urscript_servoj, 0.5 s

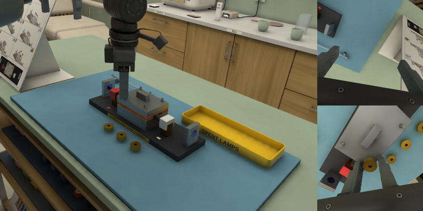R joints 108 19 -116 89 -70 17 33, 573 -182 949, 0 0 -100, -82 -58 0, 29. L joints 121 -7 -128 54 -76 48 147, 626 70 1098, 0 0 -100, 0 100 0, 110. Torso joints 714. Camera 50 -554 1258, 78 40 -48, 49 -87 7
servoj([1.8770, 0.3375, -2.0200, 1.5488, -1.2303, 0.2961, 0.5817]) # right
rq_move(187) # right
servoj([2.1068, -0.1208, -2.2291, 0.9397, -1.3184, 0.8451, 2.5578]) # left
rq_move(0) # left
set_torso([0.714])

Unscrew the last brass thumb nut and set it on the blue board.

servoj([1.8628, 0.3406, -1.9888, 1.5439, -1.2607, 0.2808, 1.8177]) # right
